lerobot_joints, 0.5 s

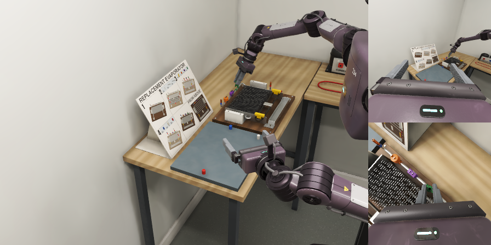R joints 83 73 -112 49 -44 34 -126, 507 -635 103, 40 19 -89, 43 -90 0, 15. L joints -19 59 38 114 -53 44 -124, 457 273 404, 44 -90 -7, -90 -44 -2, 110. Torso joints 880. Base. Camera 467 1142 1045, 15 -82 -56, -99 -15 -5
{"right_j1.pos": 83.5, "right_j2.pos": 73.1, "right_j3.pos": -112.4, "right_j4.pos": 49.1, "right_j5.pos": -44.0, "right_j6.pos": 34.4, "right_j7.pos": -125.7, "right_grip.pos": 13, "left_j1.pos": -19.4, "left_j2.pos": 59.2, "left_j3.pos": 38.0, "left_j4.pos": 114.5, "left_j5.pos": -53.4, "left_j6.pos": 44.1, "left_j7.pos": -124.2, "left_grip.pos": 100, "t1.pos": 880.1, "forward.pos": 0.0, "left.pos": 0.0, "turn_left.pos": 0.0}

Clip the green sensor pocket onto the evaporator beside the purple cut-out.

{"right_j1.pos": 79.8, "right_j2.pos": 72.3, "right_j3.pos": -111.9, "right_j4.pos": 47.9, "right_j5.pos": -40.2, "right_j6.pos": 35.8, "right_j7.pos": -124.6, "right_grip.pos": 0, "left_j1.pos": -19.4, "left_j2.pos": 59.2, "left_j3.pos": 38.0, "left_j4.pos": 114.5, "left_j5.pos": -53.4, "left_j6.pos": 44.1, "left_j7.pos": -124.2, "left_grip.pos": 100, "t1.pos": 880.1, "forward.pos": 0.2, "left.pos": 0.0, "turn_left.pos": 0.0}
